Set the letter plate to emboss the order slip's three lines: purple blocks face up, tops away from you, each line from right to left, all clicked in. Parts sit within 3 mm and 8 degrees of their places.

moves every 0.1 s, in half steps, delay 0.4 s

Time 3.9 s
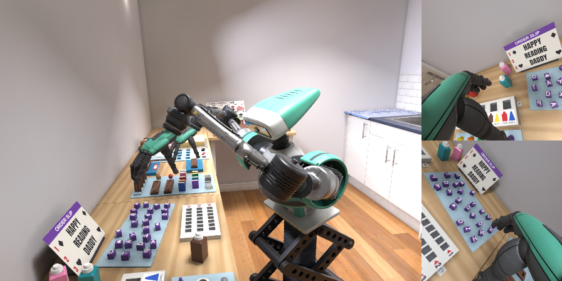C515 R467594533500600501408500460096t515488623i521606624m504606625r487607622l472604602e519564621 L456573435499600500592501540096t515512623i521394624m504394625r487393622l472396602e543570411

hold
Lm500502500
Li498500500m500519499r500511501l500502501
Li496500500m500544485r500542494l502524507
Li495500500m501556462r502564467l506554496
Lm502543456r503553447l507562469
Li498500500m502520467r502526452l504540454
Lm501505486l502514464
Lm501502493r500500493l501500484
Li500501500m500500495r500499497l501500493
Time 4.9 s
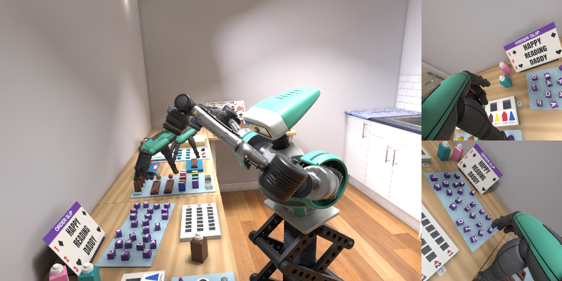C515 R467594533500600501408500460096t515488623i521606624m504606625r487607622l472604602e519564621 L456573435499600500592501540077t515512623i517395624m505446601r488448605l476435607e543570411

L500492500t500494501i499506501
L500480500t500489501i499511501
L501480501t500488501i500514501
Lt500487500i500514500
Lt500487500i500513500
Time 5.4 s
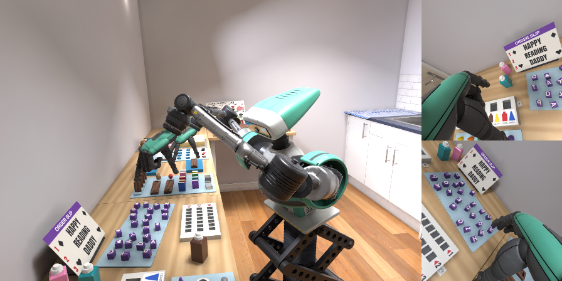C515 R467593533500600501408500460096t515488623i521606624m504606625r487607622l472604602e519564621 L456573435499600500592501540071t515512623i516396624m506457575r490460567l479461561e543570411

L500498500t500487500i500512500
Lt500486500i500513500
Lt500488500i500512500
R501496501 L501496501t500490500i500505500
R503488500e506488500 L503488500t500497500e497498503
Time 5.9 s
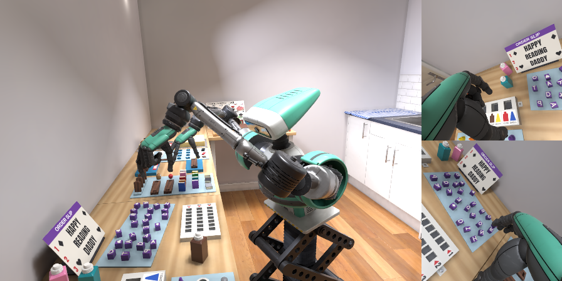C515 R467594533500600501408500460096t515488623i521606624m504606625r487607622l472604602e519564621 L456570435499600500592500540042t515493624i515416625m506456574r490459566l479461560e543569412

R503478500e510472501 L503476500t500495499i501509499m500500499r500500499l500499499e496492507
R504468501e513458501 L504468501t499500500i500503500m500500501r500500501l500499500e497482509
R504462501499500501500e514448503 L504462501499500501500t500496499i500504499m500500501r500501500e500474511
R501458501e516440501 L503456503t501486497i501511497m500500498r500500498l501500498e502466513
R501452501e516434498 L501450501t501498500i500501500m500500499r501500500l501500500e503458517
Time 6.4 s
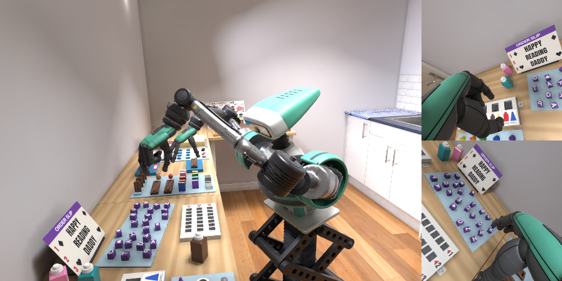C515 R467591533500600501408500460096t515488623i521606624m504606625r487607622l472604602e520562621 L456567435499600500592501540022t515479624i515428625m506456574r490459566l479461559e542568413

R500446500e516432496 L500446500t501494499i501506499m500500498r500500499l500500499e500456520
R500444500e514436494 L500446500t499507502i499492502m500500502r500500502l500500501e500456520
R500450500e511442497 L500452500e503458517
R500456500e510444498 L500456500r500500501e504458513
R500458500e510444498 L500458500e506458511
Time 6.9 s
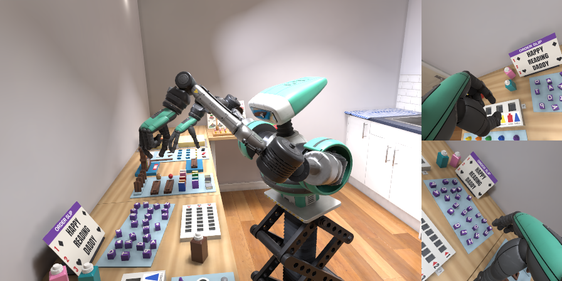C515 R468579533499600500408499460096t515488623i521606624m504606625r487607622l472604602e524546620 L457555436498600500592502540010t516472623i516436624m506457573r491460565l479461559e542558418

R500458500e508444497 L500458500t500501500e504458513
R500456500e508446497 L500456500e503458514
R500456500e508448497 L500456500e504458513
R500460500e507450499 L499462499e504462510
R500458500e506448497 L499460499e503460511
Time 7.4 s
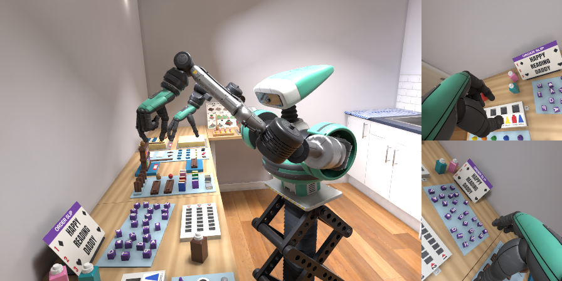C515 R468568533499600500408499460096t515488623i521606624m504606625r487607622l472604602e527533620 L457544435499600500592501540018t515476624i515430625m506457575r490460566l479461559e543549421

R500458500e506446497 L500458500e503458511
R500456500e506446497 L499456501e503458511
R500456500e506448497 L500456500e503456511
R500458500e503450497 L500458500e502458510
R500456500e503450497 L500456500e500458511
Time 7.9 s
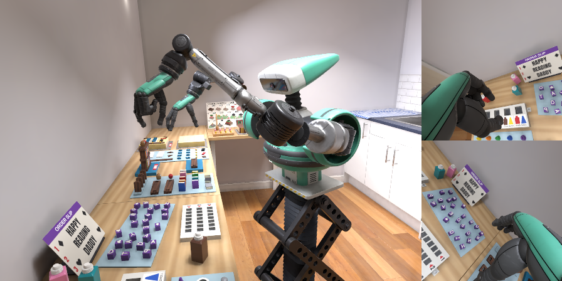C515 R468556533499600500408499460096t515488623i521606624m504606625r487607622l472604602e529520619 L457532435499600500592501540018t515476624i515430625m506457575r490460566l479461559e544538424

R499454499e503448497 L499454499e500456511
R500456500e503448497 L499456499e502456510
R500456500e503448497 L500456500e502456510
R500456500e503450497 L500458500e500458508
R500458500501500499500e500452497 L500460500e500460508
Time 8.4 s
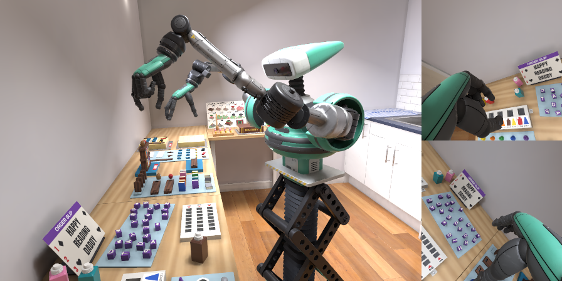C515 R467545533499600500408499460096t515488623i521606624m504606625r487607622l472604602e530506618 L457521435499600500592501540018t515476624i515430625m506457575r490460566l479461559e544526428

R500460500e500454497 L499460499e499460507
R499460499e500456500 L499460499e499462507
R499460499e500456500 L499460499501500499500e499462507
R500460500e500456500 L500460500e496462507
R500462500e500456500 L499464501e497466503
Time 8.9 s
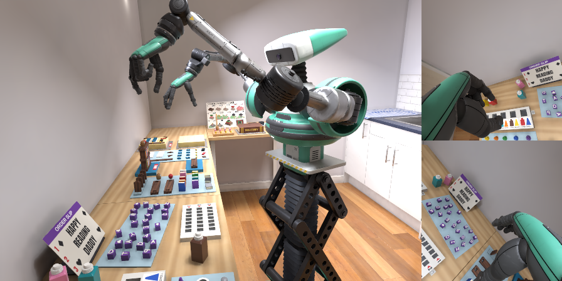C515 R467532533500600501408500460096t515488623i521606624m504606625r487607622l472604602e531490618 L457509435499600500592501540018t515476624i515430625m506457575r490460566l479461559e544513430

R500470500e499460501 L500472500e496474499
R500478500e499472501 L500478500e497484500
R500488500e499486501 L500486500e496494504
hold
hold
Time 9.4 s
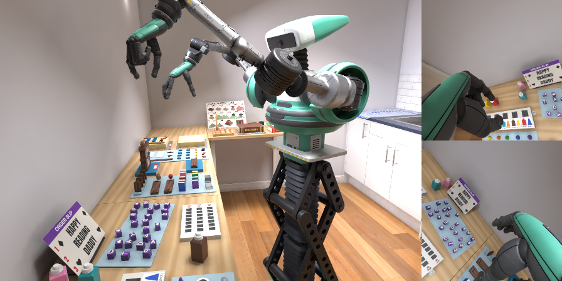C515 R467523533500600501408500460096t515488623i521606624m504606625r487607622l472604602e531481617 L456500435499600500592500540018t515476624i515430625m506457575r490460566l479461559e544505432

hold
hold
hold
hold
L500498500 B500501496
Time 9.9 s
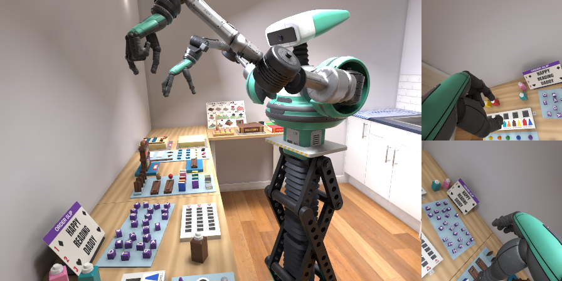C515 R467522533500600501408500460096t515488623i521606624m504606625r487607622l472604602e530477618 L456498435499600500592500540018t515476624i515430625m506457575r490460566l479461559e543503432

B500503490
B499506482
B499508476
B498509469
B498511463
B498513457
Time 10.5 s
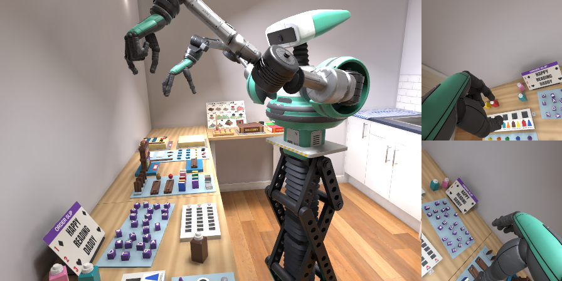C515 R467521535500600501407500462096t515488623i521606624m504606625r487607622l472604602e532477618 L455498437500600500592500538018t515476624i515430625m506457575r490460566l479461559e542503432

B499515452
B499516446
B498518440
B498520435
B498521431
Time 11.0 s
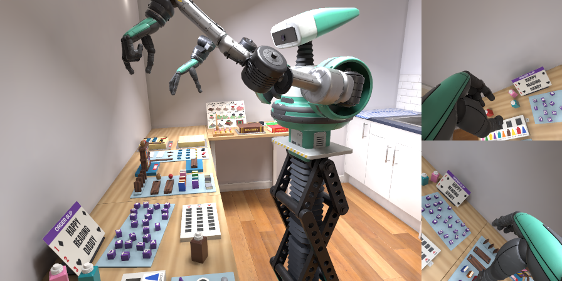C515 R474521545500600501403500474096t515488623i521606624m504606625r487607622l472604602e547477619 L449497450499600500597500526018t515476624i515430625m506457575r490460566l479461559e535503433

B498522428
B497523424
B497525420
B498525417
B498526415
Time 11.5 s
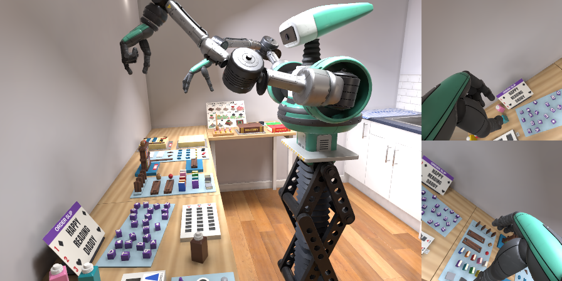C515 R487521561500600501400500497096t515488623i521606624m504606625r487607622l472604602e574477616 L441497474500600500600500503018t515476624i515430625m506457575r490460566l479461559e522503438

B498526414
B498527413
B498527412
B498527412
B498527412
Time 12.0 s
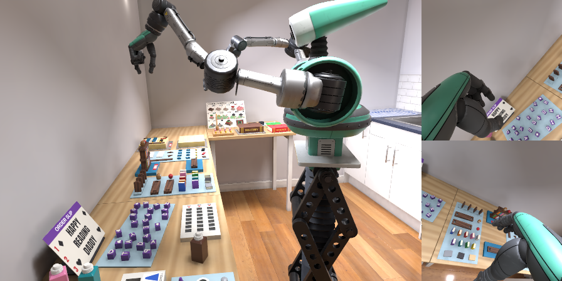C515 R510521576500600501404500527096t515488623i521606624m504606625r487607622l472604602e609477604 L440497507500600500596500474018t515476624i515430625m506457575r490460566l479461559e507503449

B498526413
B497526415
B497525417
B498525419
B498524422
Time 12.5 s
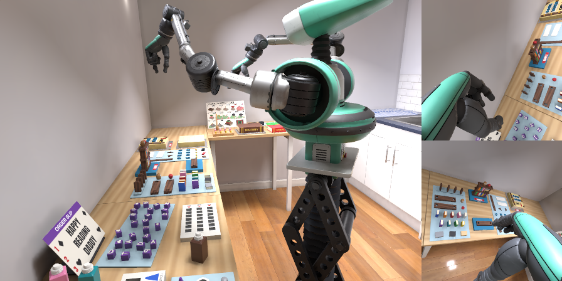C515 R537521584500600501417500556096t515488623i521606624m504606625r487607622l472604602e640477579 L449497541500600501583500444018t515476624i515430625m506457575r490460566l479461559e494503464

B498523426
B498521430
B498520434
B498519438
B498517443
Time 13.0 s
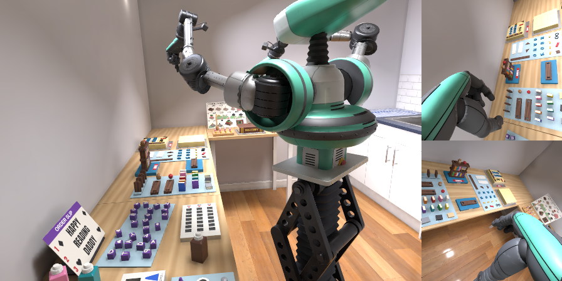C515 R566521583501600500439500579096t515488623i521606624m504606625r487607622l472604602e664477542 L469497570500600501561500421018t515476624i515430625m506457575r490460566l479461559e487503485

B498515449
B498513455
B499512461
B499510467
B499508473
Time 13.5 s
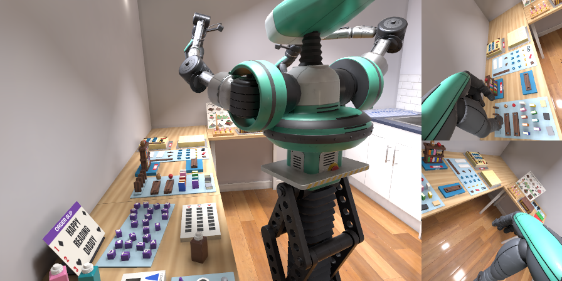C515 R585521577501600500458500591096t515488623i521606624m504606625r487607622l472604602e672477516 L487497585500600501542500409018t515476624i515430625m506457575r490460566l479461559e487503499

B499506480
B499504487
B499502494
hold
hold
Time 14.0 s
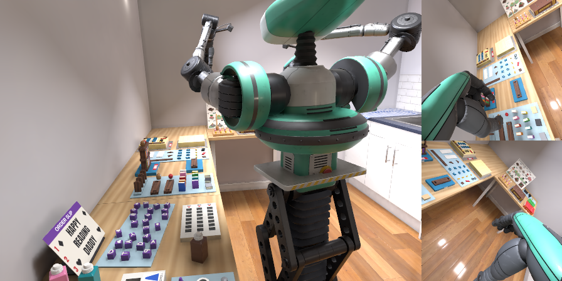C515 R595521573501600500469500595096t515488623i521606624m504606625r487607622l472604602e674477502 L498497592500600501532500405018t515476624i515430625m506457575r490460566l479461559e488503506

hold
hold
hold
hold
hold
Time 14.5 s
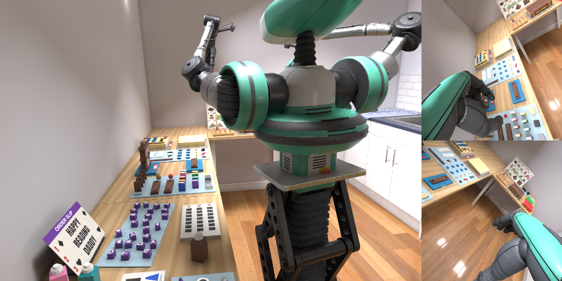C515 R596521572501600500470500595096t515488623i521606624m504606625r487607622l472604602e674477500 L500497592500600501531500405018t515476624i515430625m506457575r490460566l479461559e488503506

hold
L500502500
L500508503500498497500
L497520506499494496500
L497536509499488493500e501530507
L496550510500484492500e503548511
L493562513500480489500e503556511
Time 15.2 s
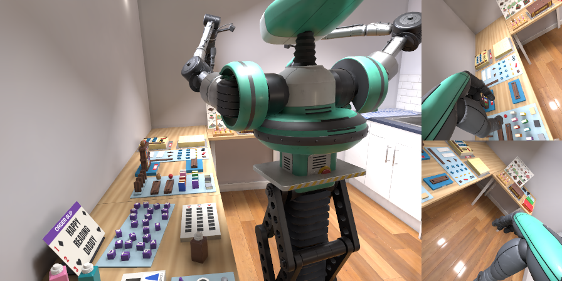C515 R596521572501600500470500595096t515488623i521606624m504606625r487607622l472604602e674477501 L499498592500600501531500405018t515476624i515430625m506457575r490460566l479461559e488503506

L487576513498476484500e501568507
L482586510498470482500e503574506
L475598506497462480500e506586500
L467612499496456479500e510596496
L457620492497450477500e511602489
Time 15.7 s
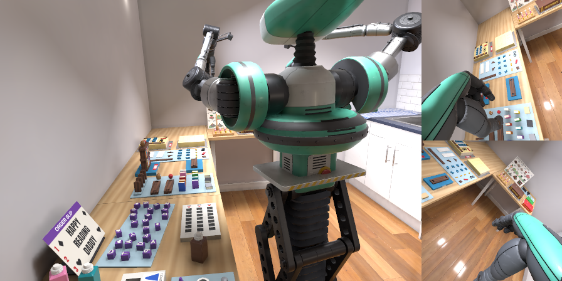C515 R596521572501600500470500595096t515488623i521606624m504606625r487607622l472604602e674477501 L498512596510599501545496411018t515476624i515430625m506457575r490460566l479461559e488516509

L447630482496444479500e514606480
L436640468493438479500e517608472
L427650451491432480500e519608463
L419656434489426483500e524606453
L414658413486422486500e526600445
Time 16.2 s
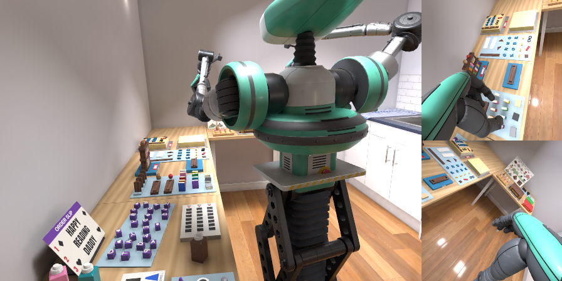C515 R596521572501600500470500595096t515488623i521606624m504606625r487607622l472604602e674477501 L489542595529596507575482437018t515476624i515430625m506457575r490460566l479461559e490541507

L413660392482420490500e528594437
L414656371479420496500e529586430
L419648354476420502500e530578426
L426634341475424506500e530568426
L433618334473428510500e530558426
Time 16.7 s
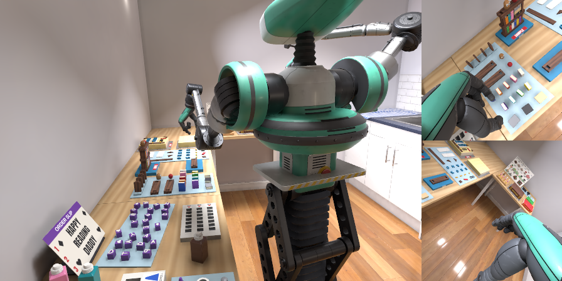C515 R596521572501600500470500595096t515488623i521606624m504606625r487607622l472604602e674477501 L468582576535592519594465499018t515476624i515430625m506457575r490460566l479461559e496568493

L444598334473434513500e528548429
L456578339473442516500e526538433
L466562352473450516500e523530442
L475546372476458513500e519522452
L483532397480468512500e515514462
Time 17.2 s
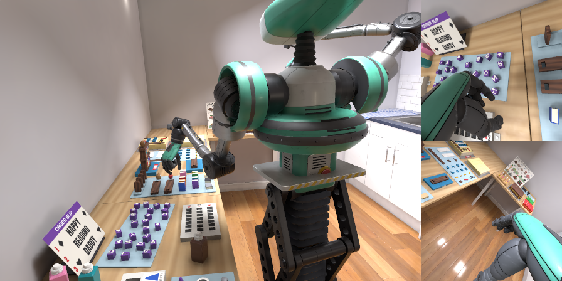C515 R596521572501600500470500595096t515488623i521606624m504606625r487607622l472604602e674477501 L449614539519597518576474560018t515476624i515430625m506457575r490460566l479461559e503583478

L489518425485478510500
L495510453490486507500
L497504480
hold
hold
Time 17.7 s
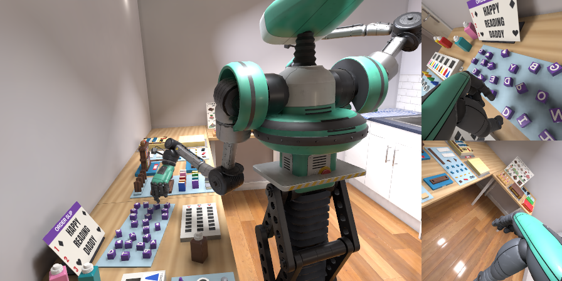C515 R596521572501600500470500595096t515488623i521606624m504606625r487607622l472604602e674477501 L441627503501600502547498588018t515476624i515430625m506457575r490460566l479461559e509591461

hold
hold
hold
L497500492504510499500t500499500i499501500e494506477
L491504483507524496500e488510449
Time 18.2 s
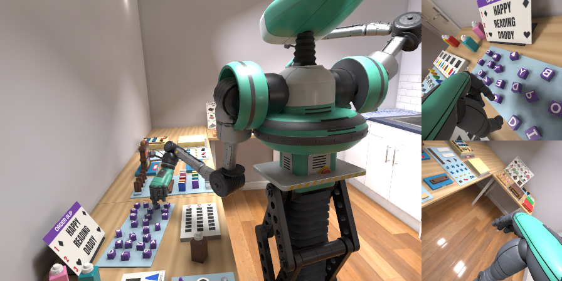C515 R596521572501600500470500595096t515488623i521606624m504606625r487607622l472604602e674477501 L440628500500600500544500590018t515476624i515430625m506457575r490460566l479461559e509591460

L486508472513544490500e491512427
L480510463517560486500e496510412
L474512455515572484500e488504395
L470512451513580484500e459492373
L468512452510584484500e452478375
L470514454508586486500e462472393
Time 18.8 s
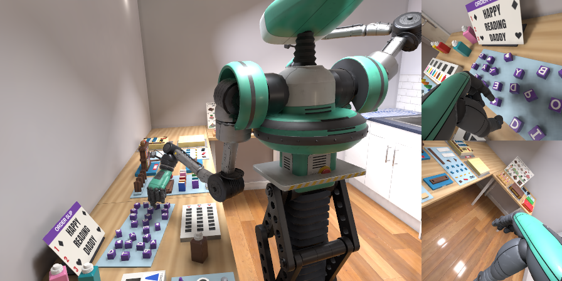C515 R596521572501600500470500595096t515488623i521606624m504606625r487607622l472604602e674477501 L439629497504600505559494581017t515476624i515431625m506457575r490460566l479461559e508593451

L471514455504586490500e471468410
L473514454501584496500e472464417
L473512454501584499500
L474512452501584501500
L474514452504586507500
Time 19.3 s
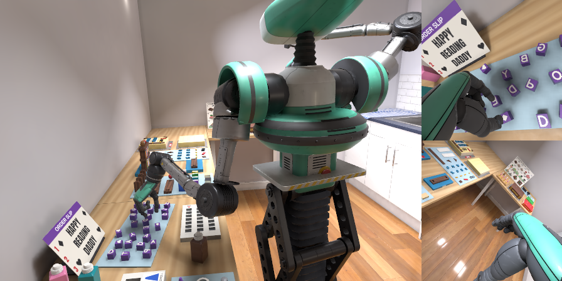C515 R596521572501600500470500595096t515488623i521606624m504606625r487607622l472604602e674477501 L432632486522597504595477521017t515476624i515431625m506457575r490460566l479461559e499590422

L475514451507586510500
L475508448513584513500
L475504448517582511500
L477500452520576511500
L480502458520566508500
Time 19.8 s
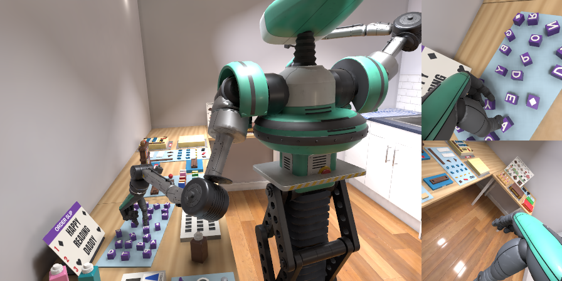C515 R596521572501600500470500595096t515488623i521606624m504606625r487607622l472604602e674477501 L426636473519597487582477448017t515476624i515431625m506457575r490460566l479461559e492579403

L486512469518548507500
L490518482513532504500
L494514492507518501500
L499506499
hold
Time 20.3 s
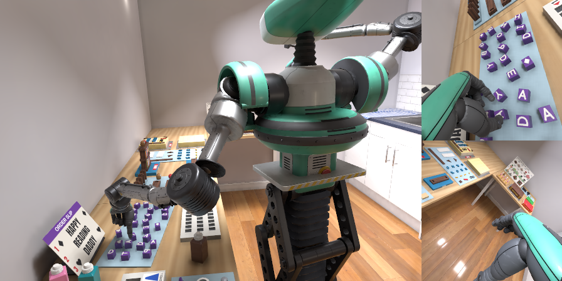C515 R596521572501600500470500595096t515488623i521606624m504606625r487607622l472604602e674477501 L419637461501600495526495403017t515476624i515431625m506457575r490460566l479461559e486566391

hold
L500500500i500501500
L499504499500502500500t500495499i501505499m500500499r500500499
L499512499t500499500i500501500m500500499r499500500
L500518500m500499500r499500500
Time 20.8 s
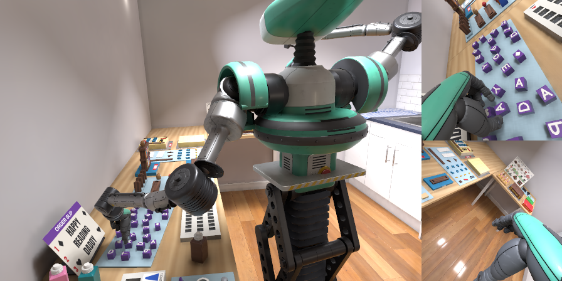C515 R596521572501600500470500595096t515488623i521606624m504606625r487607622l472604602e674477501 L418640459499600500515500401017t515476624i515431625m506457575r490460566l479461559e486567392

L500522500m500500501r500500501
L501522499t500499500i500502500
L500514500t500496500i500505500
Lt500495500
Li500505500
